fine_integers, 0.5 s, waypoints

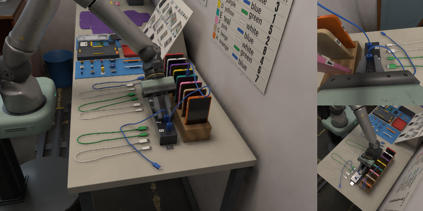R 538 -305 59, 8 -78 -63, -100 -6 -5, 23. Base. Camera 338 -1004 621, 20 79 -59, 97 -22 4
53754,-30495,5938,17396,-16811,8863,2265,0,0,0

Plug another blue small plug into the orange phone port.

52222,-22931,13415,17087,-17300,8889,2299,0,17,0
